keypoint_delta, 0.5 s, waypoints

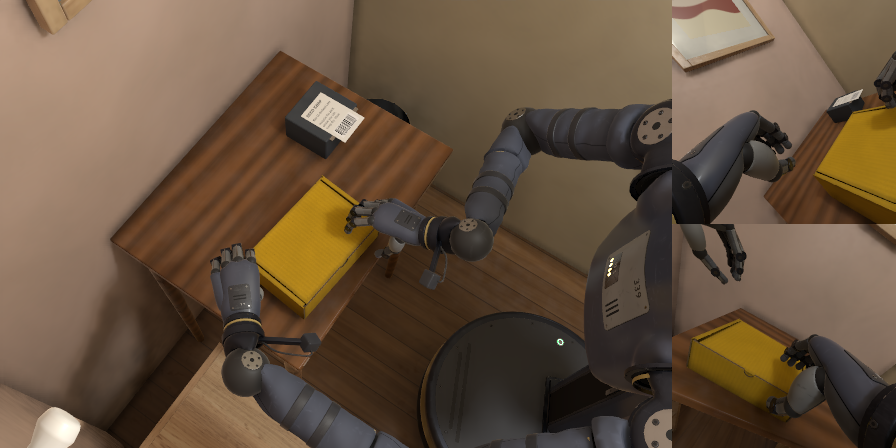R 93 1150 496, -42 90 6, -75 -39 53, 59, tips 15 9 124, 21 84 125, 4 84 126, -13 85 121, -27 86 110. L -120 1077 412, -10 79 61, 13 62 -78, 12, tips 15 -33 125, 21 -60 125, 4 -60 125, -12 -61 122, -28 -63 110. Base. Camera 1264, 3 91 42, 100 -3 0

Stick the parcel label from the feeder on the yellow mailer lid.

R512489576471488533513501502t500512500i500485500m500487500r500485500l500486500 L500500501499498502501503495t500499499i500500500m500500500r500501500l500500500 B500500500
